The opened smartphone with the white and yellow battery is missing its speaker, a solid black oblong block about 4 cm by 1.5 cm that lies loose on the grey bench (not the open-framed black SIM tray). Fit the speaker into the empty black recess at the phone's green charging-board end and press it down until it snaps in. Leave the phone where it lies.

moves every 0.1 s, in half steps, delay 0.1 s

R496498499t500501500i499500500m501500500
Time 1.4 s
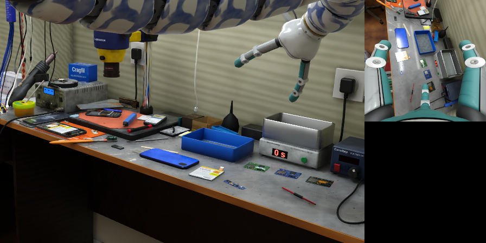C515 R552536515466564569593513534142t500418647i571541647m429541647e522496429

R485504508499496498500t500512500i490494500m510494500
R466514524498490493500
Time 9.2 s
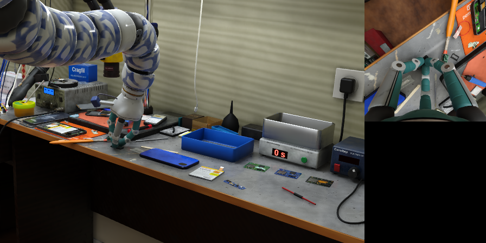C515 R460599567471593522516482597003t500489647i505503647m490507647e450522493

R498502499
hold
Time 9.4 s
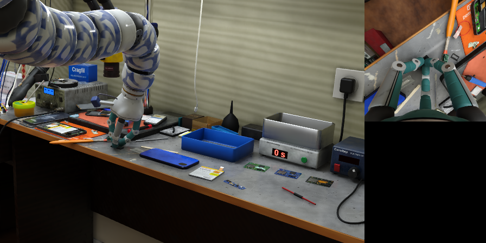C515 R460599567471593522516482597003t500489647i505503645m491507647e450522493

hold
hold
hold
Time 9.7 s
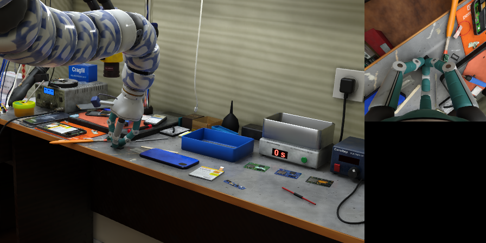C515 R460599567471593522516482597003t500490647i506504645m491507647e450522493

R498502499501500498500
R498500499
hold
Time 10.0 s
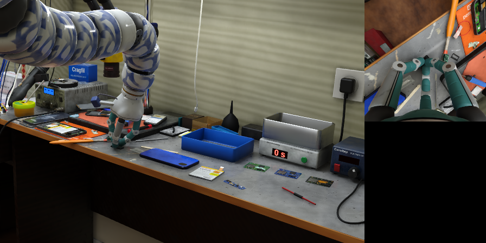C515 R460599567472593522516482597003t500490647i506504645m491508647e449522493

hold
hold
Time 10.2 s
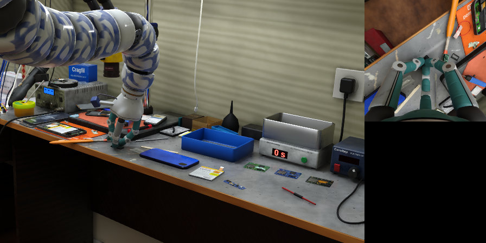C515 R460599567472593522516482597003t500490647i506504645m491508647e449523493

R498492499
R498486499
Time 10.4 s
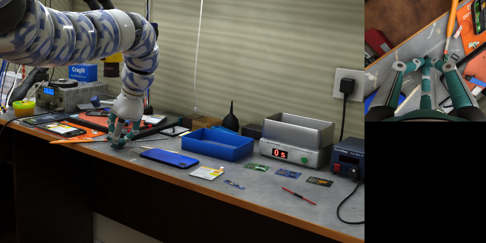C515 R460599567472593522516482597003t500490647i506504645m491507647e449522493

R498478499
R496476499e490496507
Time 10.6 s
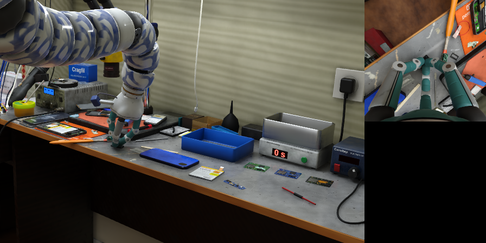C515 R460598567472593522516482597003t500489647i506504645m491507647e448522494

R496480499
hold
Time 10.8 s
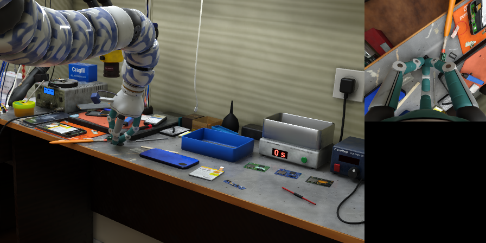C515 R460596567472593522516482597003t500489647i506504645m491507647e447522494

hold
R500498500
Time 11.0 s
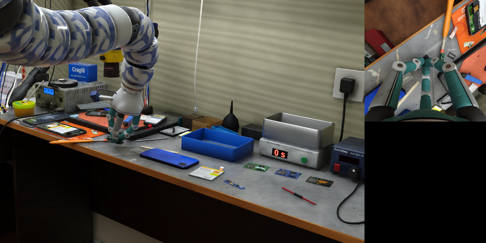C515 R460595567472593522516482597003t500489647i506504645m491507647e447522494

hold
hold
R493490504500510500500
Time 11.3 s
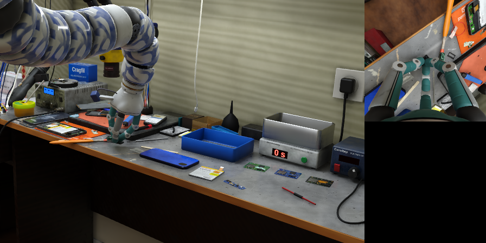C515 R460595567472593522516482597003t500489647i506504645m491507647e447522494

R487480509500520500500
R477468514499532502500
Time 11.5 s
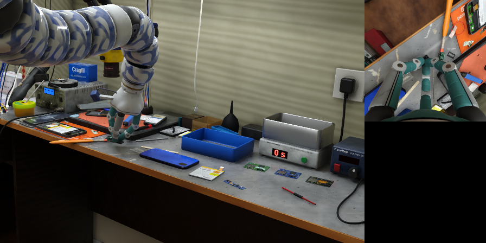C515 R460594568473593523520482596003t500489647i506504645m491507647e445521494

R472460517499540502500
R469462520499546502500
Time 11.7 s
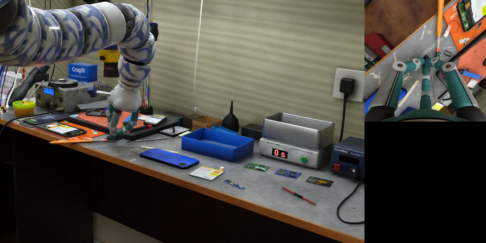C515 R458592569475593526530482594003t500489647i506504645m491507647e441521495

R467466522500548500500
R462480523500548500500
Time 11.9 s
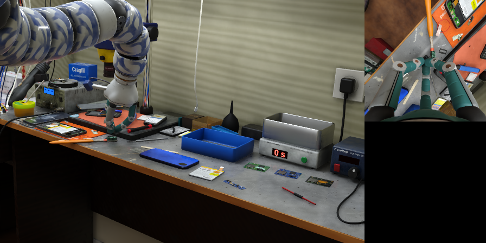C515 R455589571478593529542482589003t500489647i506504645m491507647e435520495

R464488523500550500500
R466494524499550502500
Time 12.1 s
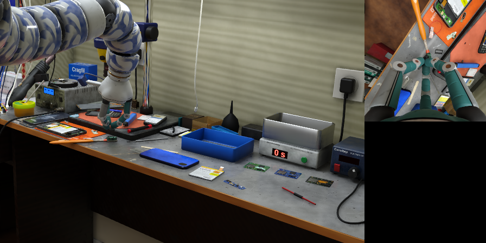C515 R453587573482593532554483582003t500489647i506504645m491507647e429520495

R464498523499550502500
R464498525500548500500
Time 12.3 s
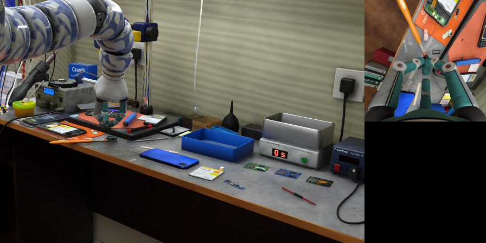C515 R450587575486593533565484574003t500489647i506504645m491507647e425520495

R464498525502548501500
R462498525502548501500
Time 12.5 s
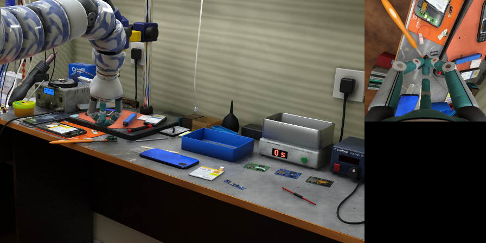C515 R448587577490593535574484565003t500489647i506504645m491507647e420520495

R462500523502550501500
R464498525500550500500
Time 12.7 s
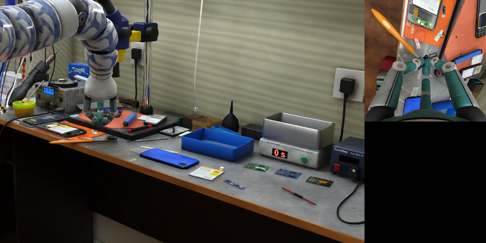C515 R445587579494593536583484554003t500489647i506504645m491507647e416521495

R464498525500550500500
R464498525499548502500
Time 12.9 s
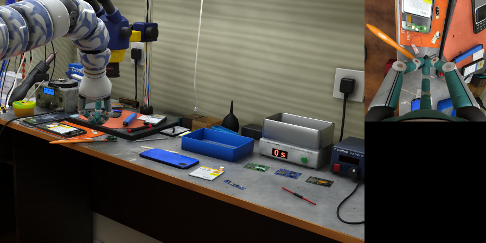C515 R442587581499593537589484542003t500489647i506504645m491507647e413521496

R464498525501548502500
R466498526502550501500
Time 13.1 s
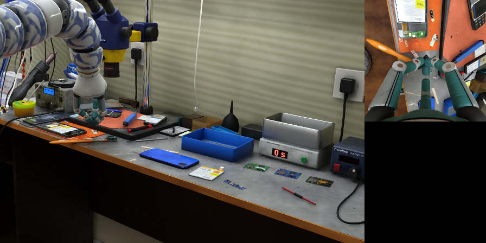C515 R440587583504593536594485530003t500489647i506504645m491507647e410521497

R466498526502550501500
R466500526502550501500
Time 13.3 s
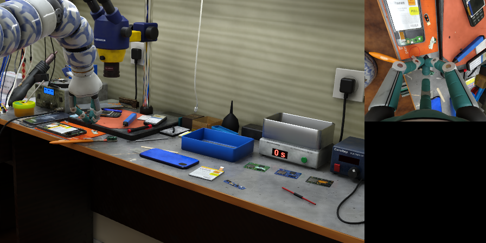C515 R437587585509593535597485516003t500489647i506504645m491507647e407521498

R464504525501550502500e477510525
R461514527499548502500
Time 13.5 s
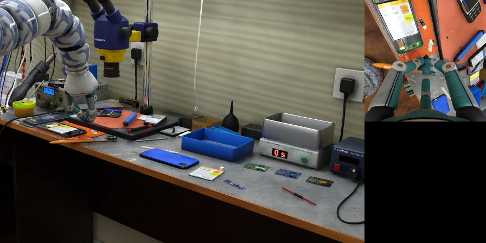C515 R435588587513593534599485503003t500489647i506504645m491507647e405521500

R463520527499548502500
R464524525500544500500
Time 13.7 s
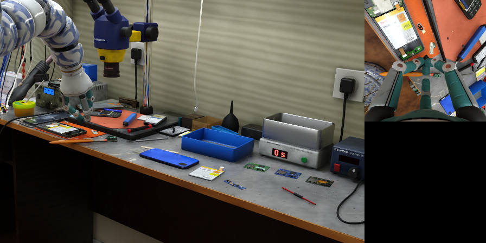C515 R432589590517593532598486490003t500489647i506504645m491507647e405522503

R469526520502540501500
R477520516502532501500
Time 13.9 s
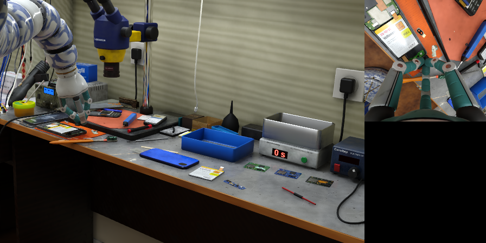C515 R429591592520593530597486478003t500489647i506504645m491507647e404522505

R484516512502524501500
R488508507
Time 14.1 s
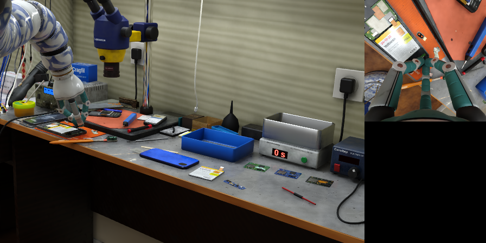C515 R428593593523593528595486471003t500489647i506504645m491507647e404522507

hold
hold
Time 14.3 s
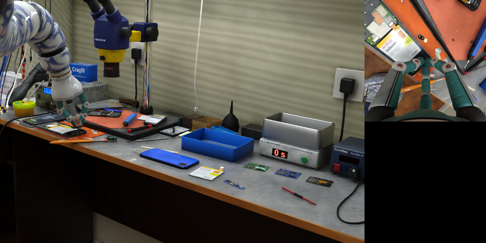C515 R427594593523593528594486468003t500489647i506504645m491507647e404522507

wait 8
R498502501
R495504503499500502500
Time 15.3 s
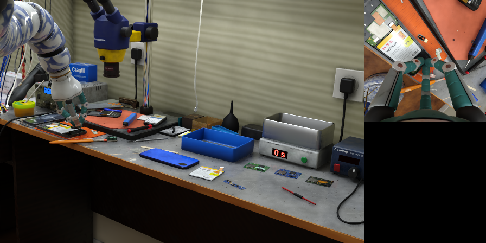C515 R427594593523593528594486468003t500489647i506504645m491507647e404522507

R493506504
R491506504
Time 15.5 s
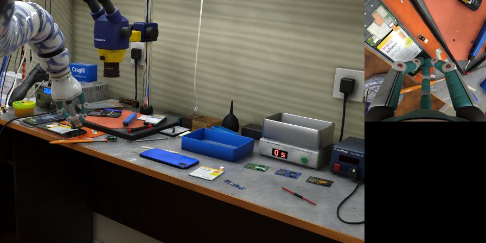C515 R427594594523593528594487468003t500489647i506504645m491507647e405522508

R493508504
R493508502
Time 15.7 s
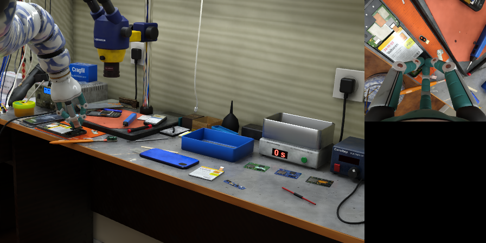C515 R426595594522593528594487468003t500489647i506504645m491507647e405522508

R495510503
R496510501
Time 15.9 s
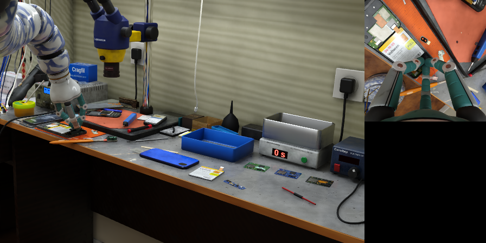C515 R426596594522593528594487468003t500489647i506504645m491507647e406522509

R498510499
R498510499
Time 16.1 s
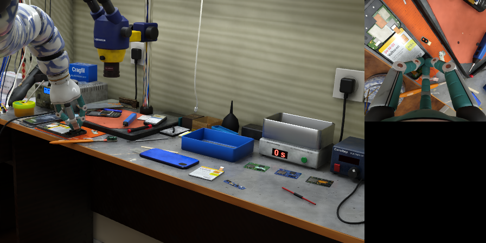C515 R426597595522593528594487468003t500489647i506504645m491507647e406523509

R499508498
hold
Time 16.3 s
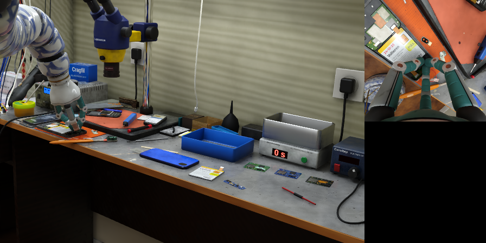C515 R426597595522593528594487468003t500490647i506504645m491507647e406523509

R498498499
hold
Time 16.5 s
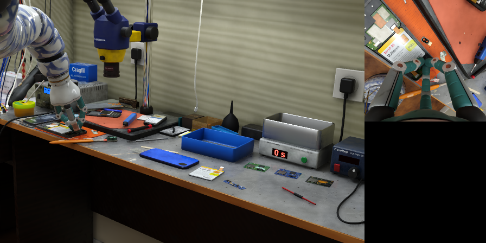C515 R426597594522593528594487468003t500490647i506504645m491508647e406523509

hold
hold
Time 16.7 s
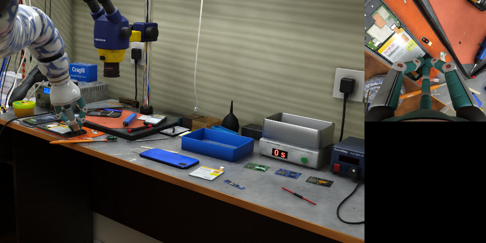C515 R426597595522593528594487468003t500490647i506504645m491508647e406523509

hold
hold
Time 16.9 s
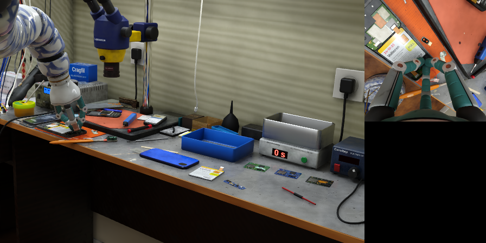C515 R426597595522593528594487468003t500490647i506504645m491508647e406523509

hold
R499498498t500500499i503501501m500497499
Rt500496499i506503501m496499499
Rt500494499i508504501m495500499
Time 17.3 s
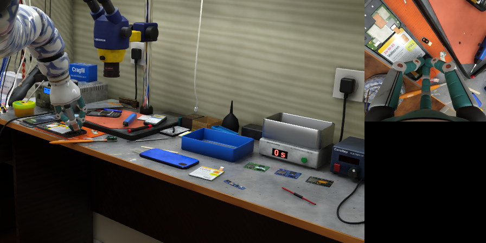C515 R426597594522593528594487468004t500489647i507504646m491507647e406523509

Rm495501500
R498498499t500495501
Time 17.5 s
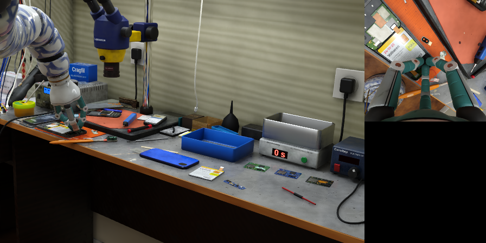C515 R426597594522593528594487468011t500486646i511506646m488507646e406523509

Rt500496501
R498496499
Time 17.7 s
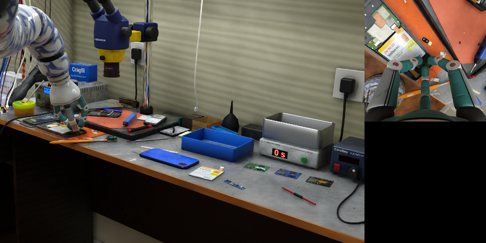C515 R426597594522593528594487468015t500484646i514508646m486508647e406523509

R498494499t500497501
R498490499t500498501
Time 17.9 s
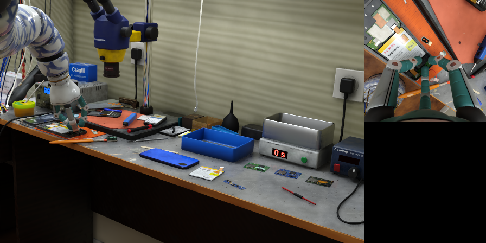C515 R426597594522593528594487468017t500482646i514508646m486508647e406523509

R500490500t500500501
Rt500502500
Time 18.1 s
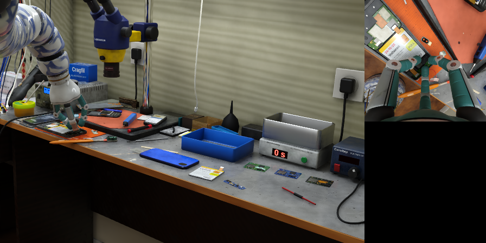C515 R426596595522593528594487468018t500482647i514508646m486508647e406522509

hold
R499496498
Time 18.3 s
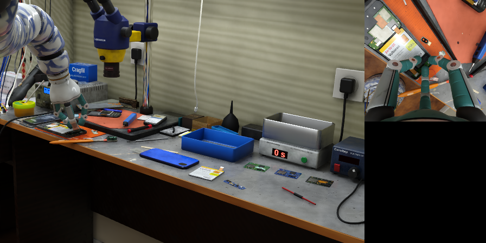C515 R426596595522593528594487468016t500483647i514508646m486508647e406522509

hold
hold
Rt500504500i497499500m504498500
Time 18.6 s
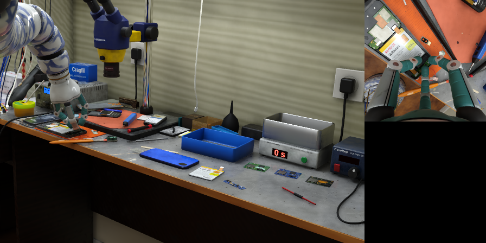C515 R426596594522593528594487468016t500483647i514508646m486508647e405522509

R500500500507492506500t500505500i496498500m505497500
R501500498515484514500t500505500i496498500
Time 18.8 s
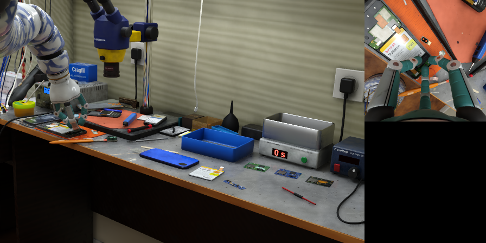C515 R426596594522593528594487468014t500485647i513507647m487507647e405523508

R504500495521478520500t500505500i496497500m505497500
R506500493525476523500t500505500i496497500m505497500
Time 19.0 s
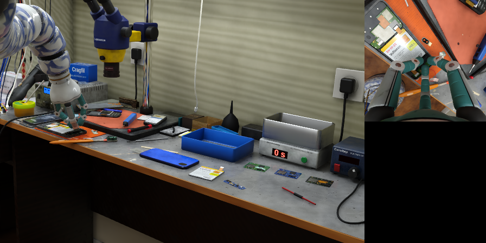C515 R426596595517593533596493472007t500488647i511506647m490505647e406525505

R505498497520480518500t500505500i496497500m505497500
R506502500513488512500t500505500i495498500m504498500
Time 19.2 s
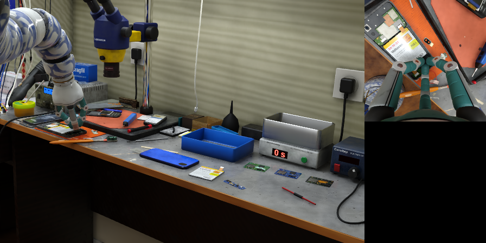C515 R426596594508591540598501479002t500491647i508504647m493504647e407527501

R501516498t500502499i497499499m504498498
R498522499t500505497i494497497m507496496
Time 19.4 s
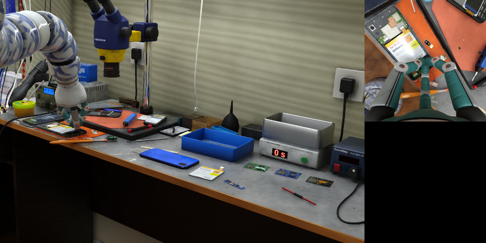C515 R426596594504590543598504482000t500492648i508504648m493504648e408528499

R498524499t500506497i494496496m507495496
R498524499m506496497
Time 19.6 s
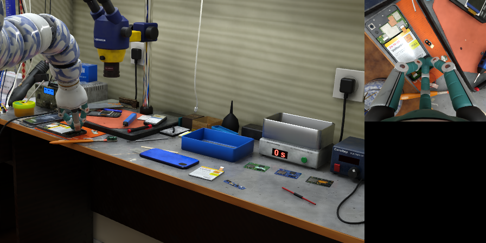C515 R426597594503590543598505482000t500492647i508504647m496504646e409528499

Rt500508497i490495495m508494496
Rt500511495i486493492m512492493
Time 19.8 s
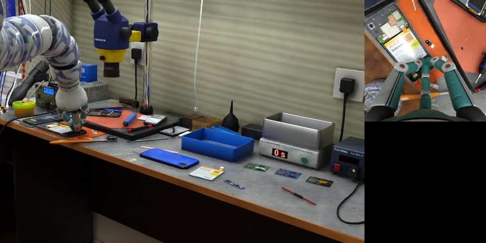C515 R426598594503590544598505483000t500493647i508503647m496504646e409529499

R498520501
R498522501
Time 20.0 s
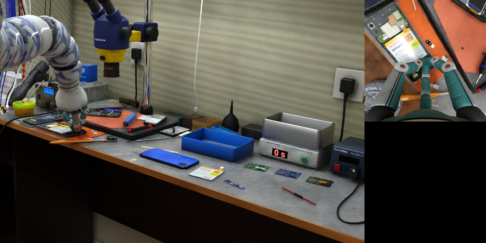C515 R426598594503590544598506483000t500494647i508503647m497504646e409529499

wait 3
R499492502
R500480500
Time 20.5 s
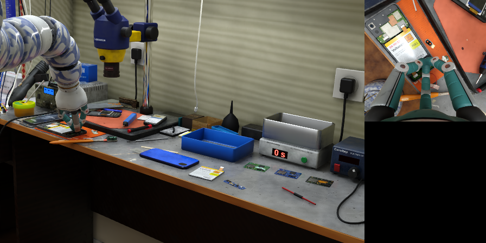C515 R426598594502590544598506483000t500494647i508503647m497504646e409529499

R499456496
R496436491
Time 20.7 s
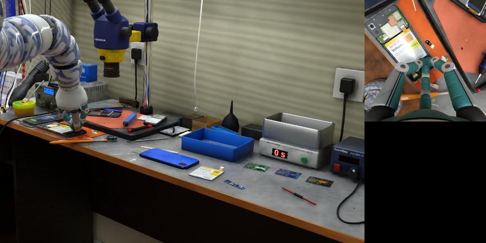C515 R426596594503590543598505483000t500494647i507503647m496504647e408528499

R495444488
hold
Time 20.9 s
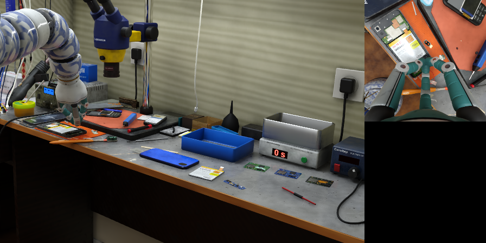C515 R426590593503590544598505483000t500494647i507503647m496504647e406525499

hold
hold
